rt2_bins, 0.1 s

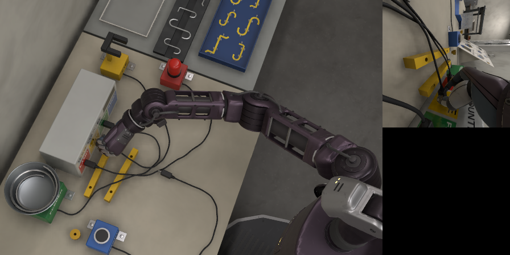R 630 42 47, 66 22 -71, -32 95 -1, 3, tips 15 28 104, 13 50 105, 6 37 53, -8 36 48, -18 35 43. Base. Camera 256 343 1373, 15 -34 -93, -83 -56 7

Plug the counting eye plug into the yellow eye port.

0 130 129 129 129 125 130 255 128 128 128 128 128 128 128 129 127 128 128 128 128 128 128 128 128 128
